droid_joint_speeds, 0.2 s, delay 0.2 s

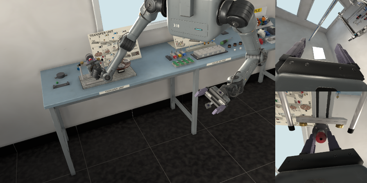R joints 5 41 -34 29 77 -73 52, 148 -810 996, -51 -86 0, 84 -49 -23, 39. L joints -37 9 6 126 0 17 36, 423 290 1199, 96 -6 28, 18 90 -40, 94. Torso joints 618. Base. Camera 1270 688 1871, -61 -57 -55, -64 77 -9

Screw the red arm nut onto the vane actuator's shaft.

[-0.07, 0.29, -0.46, 0.34, -0.32, -0.57, -1.60, 0.58, 0.00, 0.00, -0.01, 0.01, 0.00, -0.01, 0.00, 0.00, -0.003, 0.000, 0.000, 0.00]
